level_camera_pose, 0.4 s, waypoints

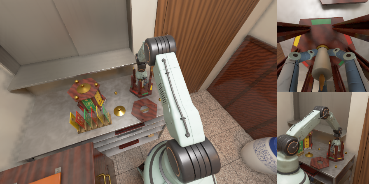R 26 694 643, 2 100 -3, -98 2 22, 30, tips 0 -24 145, 19 11 145, -19 11 145. Base. Head -34 51. Camera 756, 0 78 62, 100 0 0
R506674411502600497402502522030t500500500i500500500m500500500 B500500500 E500500

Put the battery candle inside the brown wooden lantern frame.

R507676411502600497402502522015t500516493i480488489m519489489 E501500
